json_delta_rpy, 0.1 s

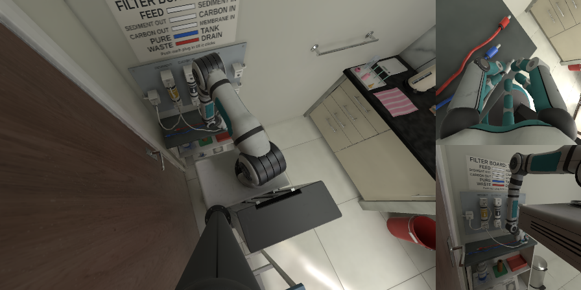R 499 -94 52, 17 -68 -71, -98 -2 -21, 26, tips 0 -21 146, 20 -6 145, 12 17 145, -12 17 146, -21 -7 146. Base. Camera -4 170 1013, 34 -12 -93, -31 -95 0

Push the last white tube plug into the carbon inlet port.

{"arm": {"position": {"x": -0.2, "y": -2.7, "z": -4.6}, "grip": 0.18}}
